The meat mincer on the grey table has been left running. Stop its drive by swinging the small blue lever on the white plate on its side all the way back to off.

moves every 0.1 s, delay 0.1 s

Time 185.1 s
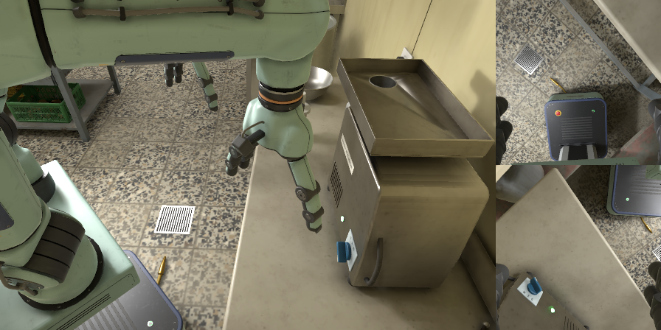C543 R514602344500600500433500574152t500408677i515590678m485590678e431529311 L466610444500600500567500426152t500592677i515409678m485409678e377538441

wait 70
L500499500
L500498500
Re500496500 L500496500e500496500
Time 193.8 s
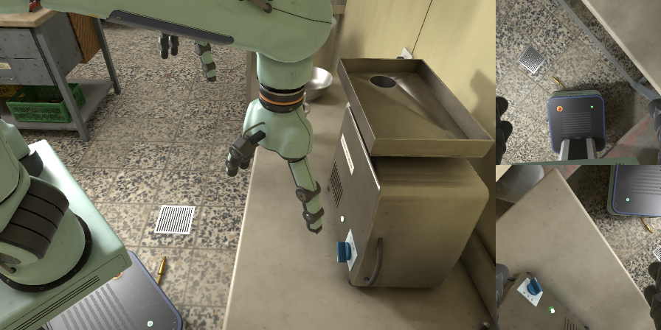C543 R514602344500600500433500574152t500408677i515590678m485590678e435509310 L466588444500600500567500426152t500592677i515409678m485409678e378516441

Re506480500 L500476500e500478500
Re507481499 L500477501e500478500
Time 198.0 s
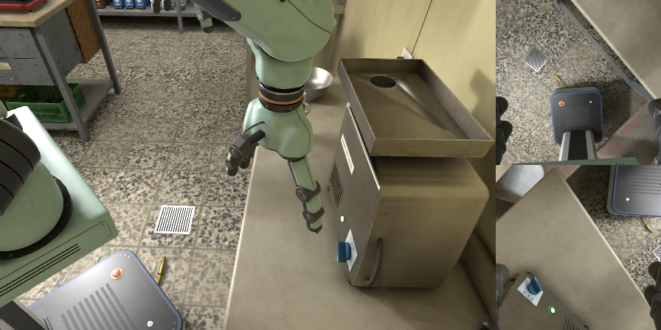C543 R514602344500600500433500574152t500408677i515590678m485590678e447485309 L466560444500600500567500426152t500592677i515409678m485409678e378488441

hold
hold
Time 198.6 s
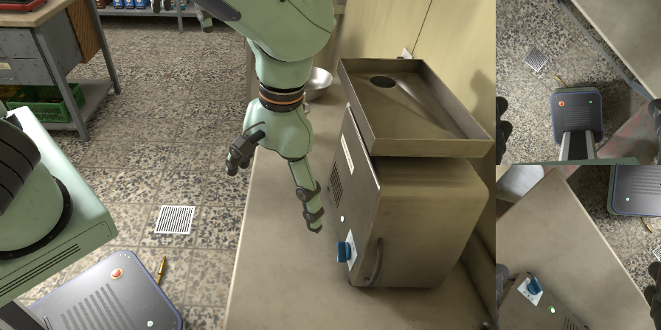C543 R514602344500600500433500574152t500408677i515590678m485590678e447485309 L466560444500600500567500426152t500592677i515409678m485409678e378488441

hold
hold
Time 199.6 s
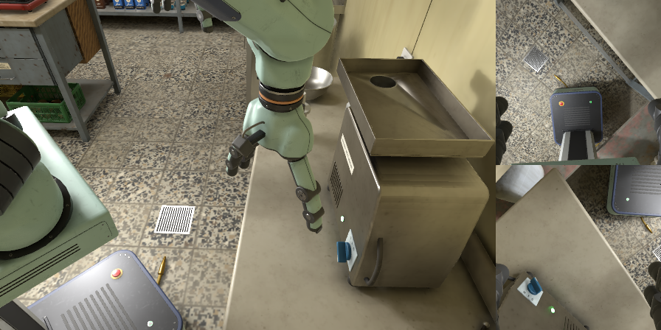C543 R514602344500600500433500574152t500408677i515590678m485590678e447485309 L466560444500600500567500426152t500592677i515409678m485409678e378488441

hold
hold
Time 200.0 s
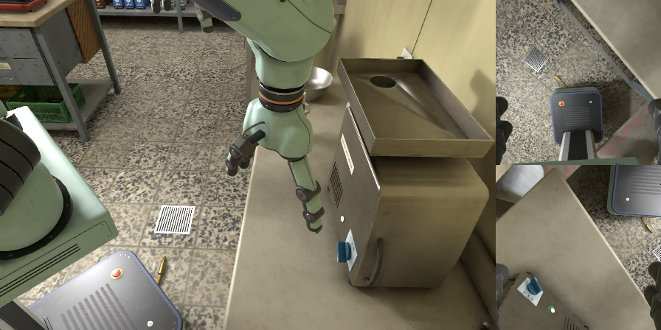C543 R514602344500600500433500574152t500408677i515590678m485590678e447485309 L466560444500600500567500426152t500592677i515409678m485409678e378488441

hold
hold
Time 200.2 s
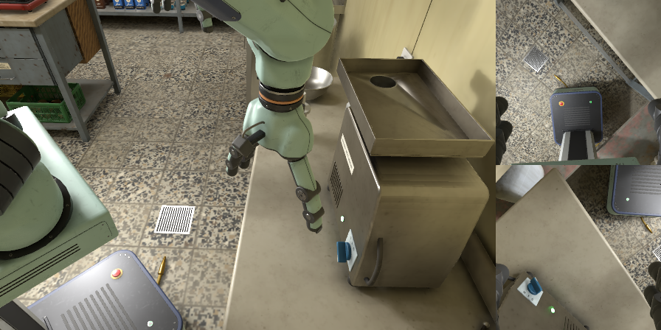C543 R514602344500600500433500574152t500408677i515590678m485590678e447485309 L466560444500600500567500426152t500592677i515409678m485409678e378488441

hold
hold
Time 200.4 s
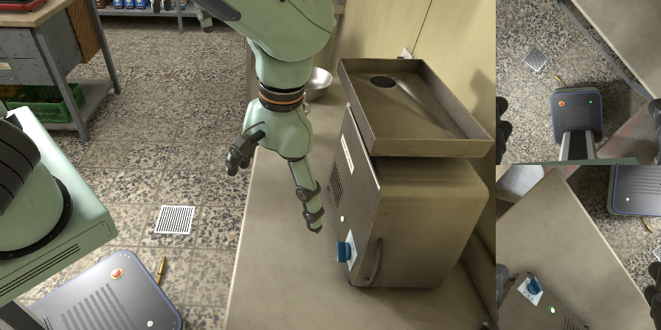C543 R514602344500600500433500574152t500408677i515590678m485590678e447485309 L466560444500600500567500426152t500592677i515409678m485409678e378488441

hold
R507513501502509498500t500503500i500497500m500497500
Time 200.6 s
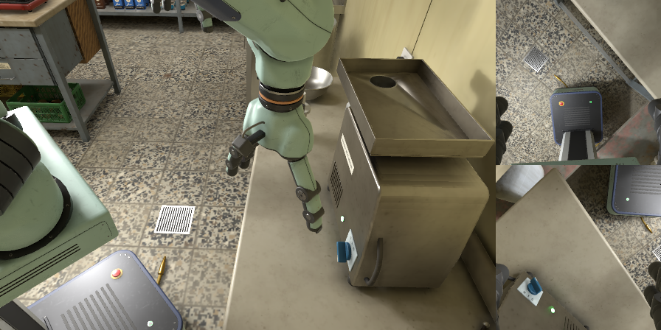C543 R514602344500600500433500574152t500408677i515590678m485590678e447485309 L466560444500600500567500426152t500592677i515409678m485409678e378488441

R514528502505518495500t500506500i500494500m500494500
R519538503507523493500t500509500i500491500m500491500
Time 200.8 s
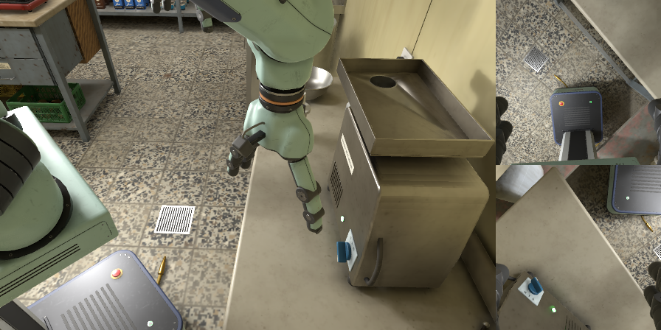C543 R515603345501600501437500577152t500409677i515589678m485589678e448485309 L466560444500600500567500426152t500592677i515409678m485409678e378488441

R519540504508526492500t500510500i500490500m500490500
R517538504510526492500t500510500i500490500m500490500 L499499500
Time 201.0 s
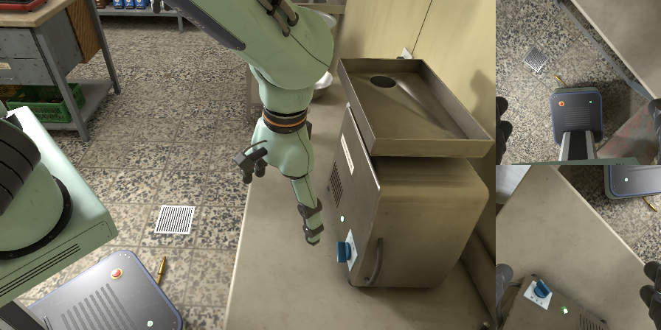C543 R519611345506600505450499587147t500414677i515584679m485584679e453488308 L466560444500600500567500426152t500592677i515409678m485409678e378488441

R515535503511525492500t500508500i500490500m500490500
R513530502512523492500t500506499i500490499m500490499
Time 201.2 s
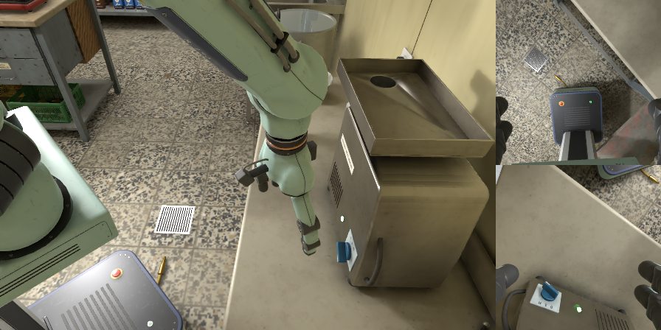C543 R522618346511599508463497593137t500420677i515579679m485579679e457490307 L466560444500600500567500426152t500592677i515409678m485409678e378488441

R511525502512521491500t500505499i500490499m500490499 L500500500
R509519501511518492500t500506500i500489500m500489500
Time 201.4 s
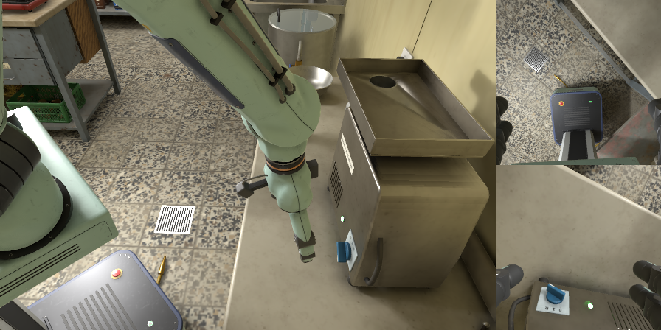C543 R525625346518598513480491597125t500425677i515572679m485572679e461492307 L466560444500600500567500426152t500592677i515409678m485409678e377488441

R507515501510515493500t500507500i500489500m500489500
R506512501508512495500t500508500i500489500m500489500
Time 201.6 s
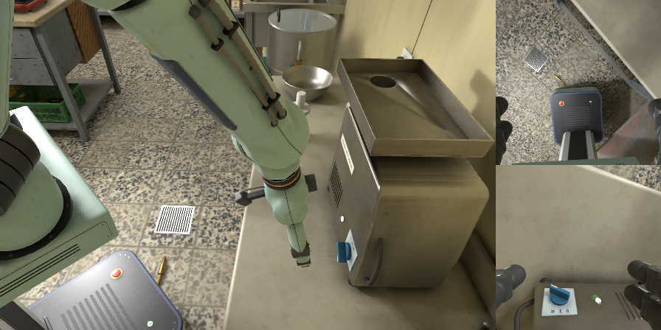C543 R528630347526595518493484598115t500428676i515566678m485566678e463493307 L466560444500600500567500426152t500592677i515409678m485409678e377488441

R504509501507510496500t500509500i500489500m500489500
R504508500508510495500t500509500i500489500m500489500
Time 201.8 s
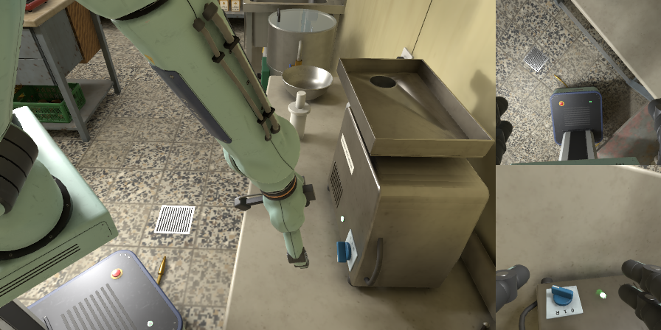C543 R529633347533592522504476597101t500434677i515557678m485557678e465494310 L466560444500600500567500426152t500592677i515409678m485409678e377488441

R505508499509511494500t500509500i500488500m500488500e508503516
R506509498510512494500t500509500i500488500m500488500
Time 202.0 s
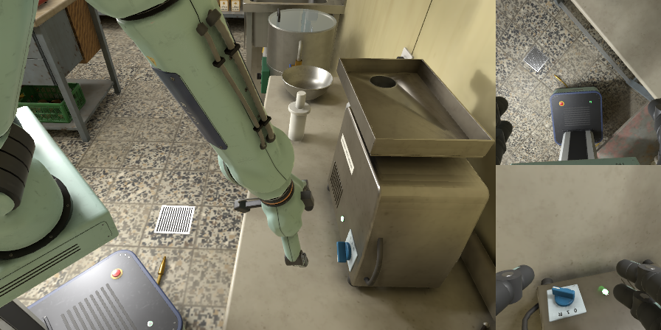C543 R530634347536590523509472596093t500438677i515553678m485553678e466494314 L466560444500600500567500426152t500592677i515409678m485409678e377488441

R507510496511514493500t500509500i500495500m500495500
R506510497512515492500t500509500i500495500m500495500
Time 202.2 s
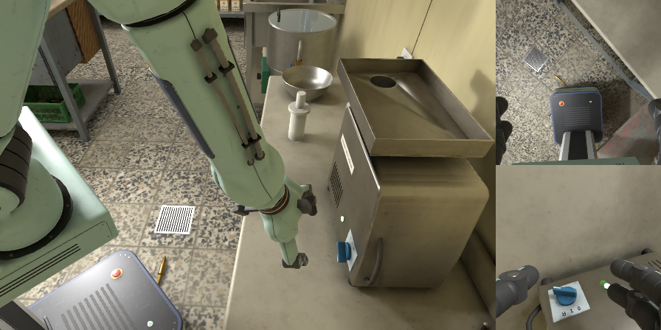C543 R531636347542587526515465592080t500443677i515546678m485546678e468495316 L466560444500600500567500426152t500592677i515409678m485409678e377488441

R505509497512514492500t500510500
R505508497512514492500t500506500i500499500m500499500
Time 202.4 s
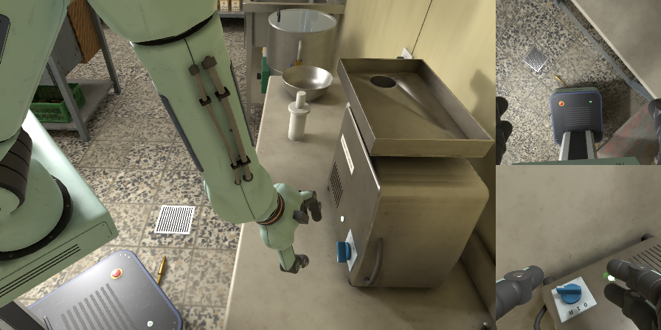C543 R533639347551581529524454585069t500450677i515541678m485541678e472498317 L466560444500600500567500426152t500592677i515409678m485409678e377488441

R504508497512514492500t500506499i500494499m500494499
R503507498513514492500t500501500i500499500m500499500
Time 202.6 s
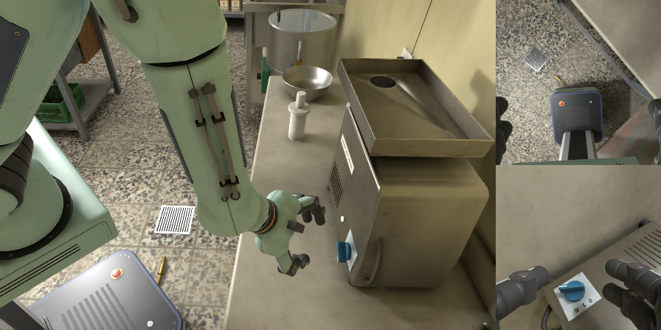C543 R534640346558576530530446578062t500455677i515540678m485540678e476501316 L466560444500600500567500426152t500592677i515409678m485409678e377488441

R502506499514513492500t500503500
R502506499514513492500t500507499i500496499m500496499
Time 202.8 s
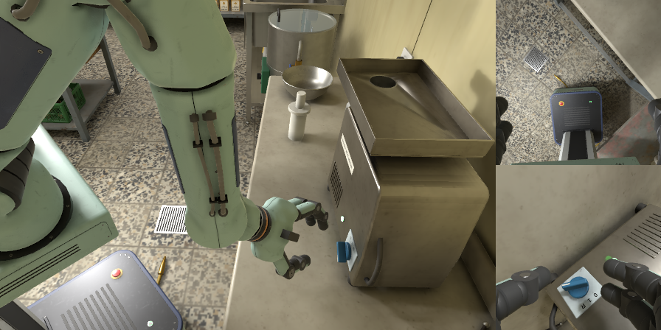C543 R535642345565570530534437570057t500457676i515537678m485537678e480505316 L466560444500600500567500426152t500592677i515409678m485409678e377488441

R502505500515514492500t500500501i500501500m500501500
R502504500516514492500t500500501
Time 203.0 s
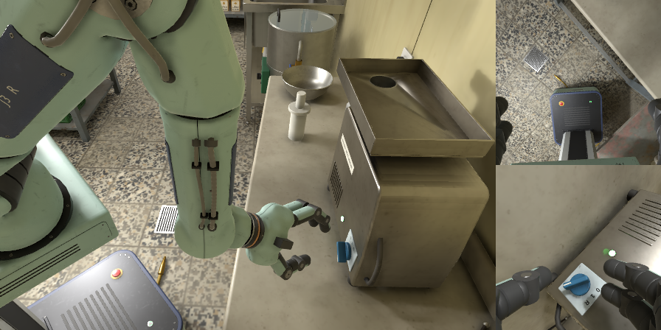C543 R536643345572563530537429560056t500459676i515537678m485537678e485511314 L466560444500600500567500426152t500592677i515409678m485409678e377488441

R502503500516514493500t500499501
R502502501517514493500
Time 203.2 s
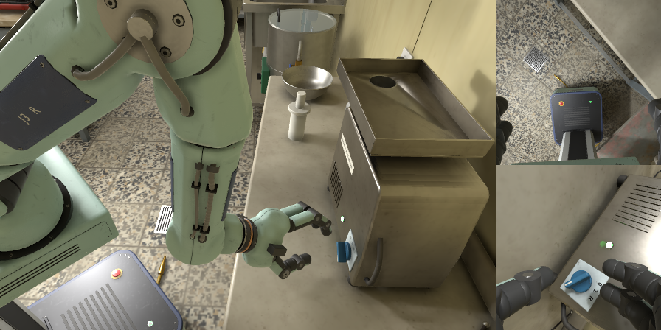C543 R536644345578555529539421547056t500459677i515537678m485537678e489517312 L466560444500600500567500426152t500592677i515409678m485409678e377488441

R501502502519515492500
R500501501520516492500
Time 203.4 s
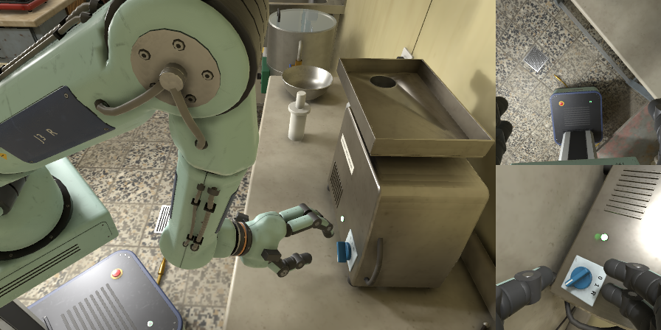C543 R537644345583548527539414533056t500460677i515538678m485538678e493524309 L466560444500600500567500426152t500592677i515409678m485409678e377488441

R500501500521517493500
R500500500523517493500
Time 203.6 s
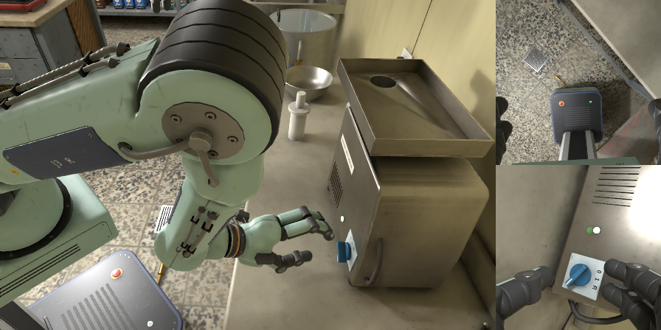C543 R537644345587542524538410520056t500460677i515538678m485538678e497533305 L466560444500600500567500426152t500592677i515409678m485409678e377488441

R500500500524517492500
R499501500523517492500
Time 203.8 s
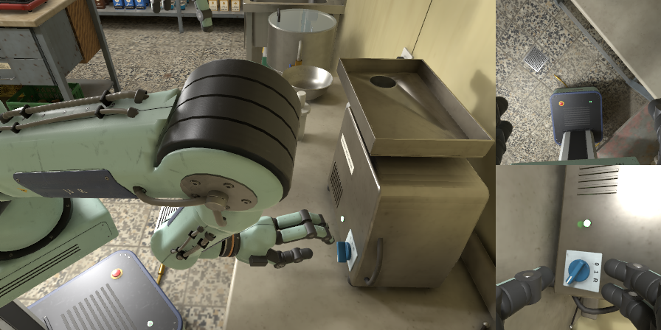C543 R537644345593533517534406496056t500460677i515538678m485538678e499543300 L466560444500600500567500426152t500592677i515409678m485409678e377488441

R498502499523517493500
R497503499521515494500
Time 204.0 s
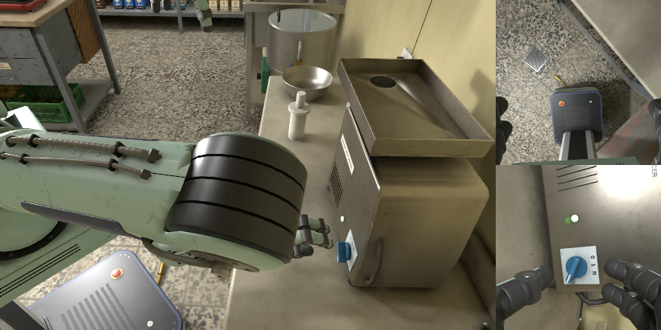C543 R537644345596527512529406481056t500460677i515538678m485538678e500555293 L466560444500600500567500426152t500592677i515409678m485409678e377488441

R496503500517513495500
R497502500511508497500
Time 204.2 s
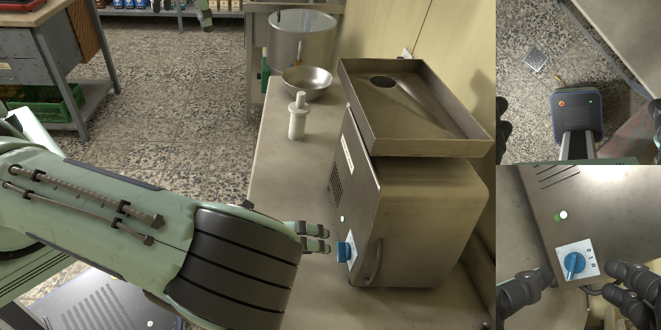C543 R537644344598520502520411460056t500460677i515538678m485538678e499569286 L466560444500600500567500426152t500592677i515409678m485409678e377488441

hold
hold
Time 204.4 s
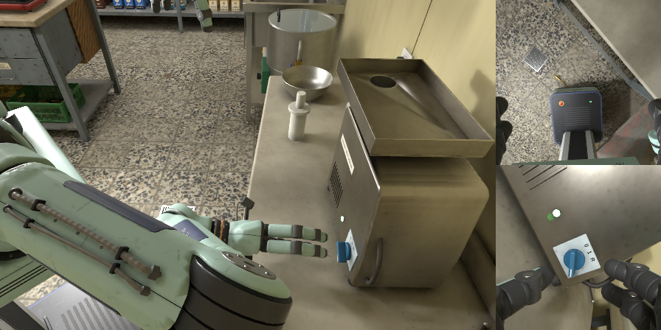C543 R536645344598518498515414452056t500460677i515538678m485538678e497578282 L466560444500600500567500426152t500592677i515409678m485409678e377488441

hold
hold
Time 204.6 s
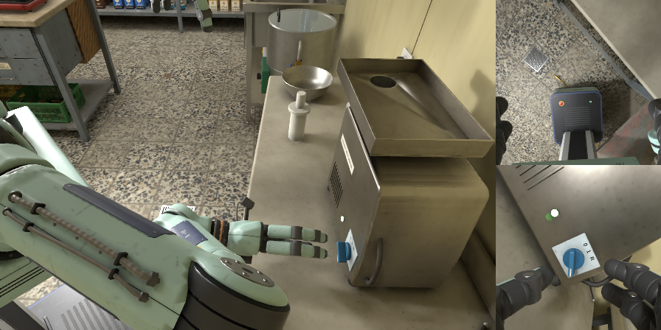C543 R536645344598518497514415450056t500460677i515538678m485538678e497579281 L466560444500600500567500426152t500592677i515409678m485409678e377488441

hold
hold
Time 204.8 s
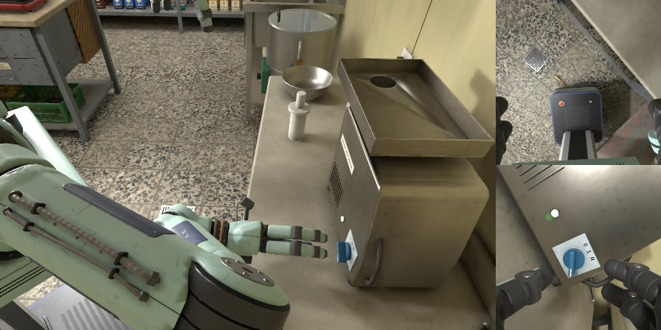C543 R536645344598518497514414450056t500460677i515538678m485538678e497579281 L466560444500600500567500426152t500592677i515409678m485409678e377488441

hold
hold
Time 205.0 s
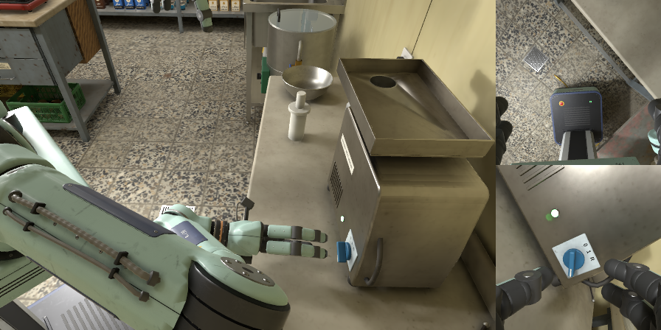C543 R536645344598518497514414450056t500460677i515538678m485538678e497579281 L466560444500600500567500426152t500592677i515409678m485409678e378488441

hold
hold
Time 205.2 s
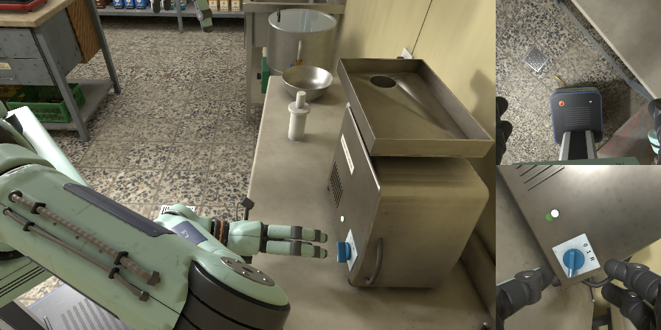C543 R536645344598518497514414450056t500460677i515538678m485538678e497579281 L466560444500600500567500426152t500592677i515409678m485409678e378488441

R505503500500501498500t500502499
R510506500501501496500t500505499i500496500m500496500
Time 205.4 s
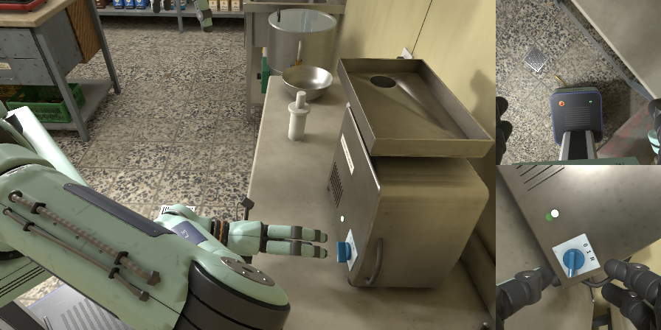C543 R536645344598518497514414450056t500460677i515538678m485538678e497579281 L466560444500600500567500426152t500592677i515409678m485409678e378488441

R514509501501501495500t500508499i500493500m500493500
R516509501501501495500t500510500i500490500m500490500
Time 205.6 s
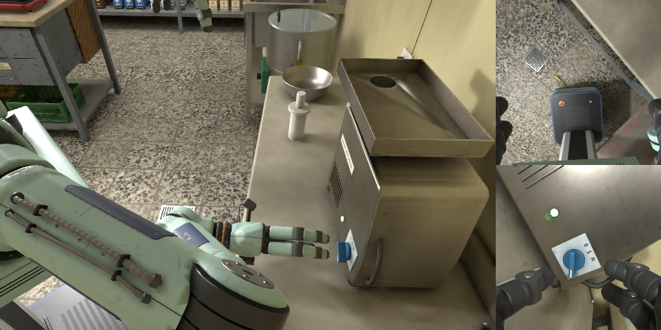C543 R538646344599515497511414450054t500462676i515538678m485538678e497581282 L466560444500600500567500426152t500592677i515409678m485409678e377488441

R517509500501501495500t500511500i500489500m500489500
R517507499500501496500t500506500i500493500m500493500
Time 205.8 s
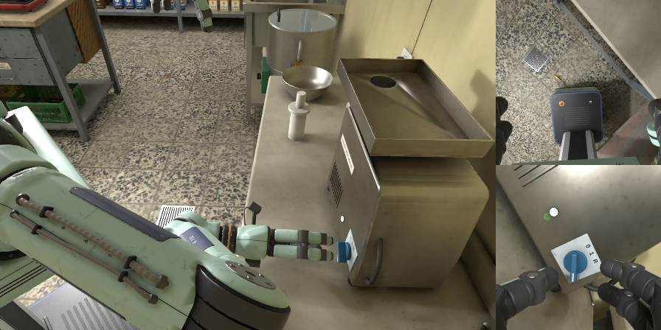C543 R541648344599511496508414449042t500468676i515532678m485532678e498583283 L466560444500600500567500426152t500592677i515409678m485409678e377488441

R515505500500500498500t500505499i500496499m500496499
R512503500500500499500t500500501i500499500m500500501
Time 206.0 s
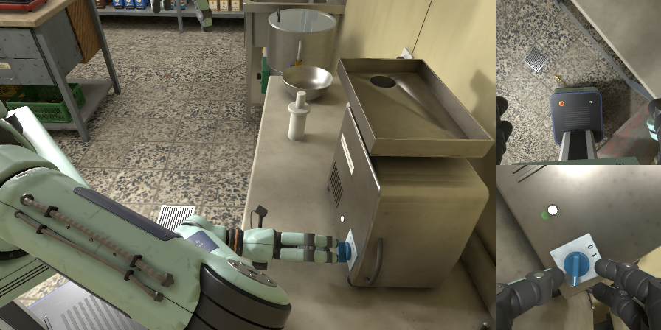C543 R545649344600508495504414449031t500473676i515526678m485526678e498585285 L466560444500600500567500426152t500592677i515409678m485409678e377488441

R509502500t500503500i500497500m500497500
R506501500t500502501i500497501m500496501
